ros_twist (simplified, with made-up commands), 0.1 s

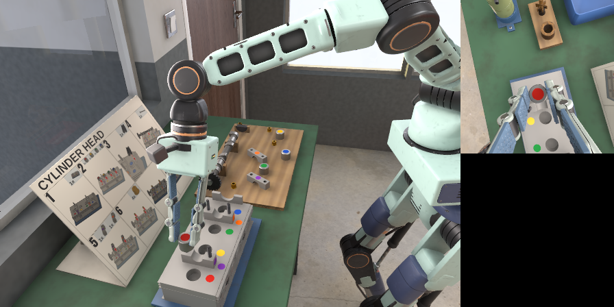R 641 294 191, 12 34 -93, 95 -30 2, 28. Base. Camera 532 778 688, 2 -83 -56, -100 1 -6

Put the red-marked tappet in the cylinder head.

twist: {linear: {x: 0.006, y: 0.014, z: -0.028}, angular: {x: 0.00, y: 0.00, z: 0.00}}
gripper: {position: 0.019}
cmd_vel: {linear: {x: 0.000, y: 0.000}, angular: {z: 0.00}}
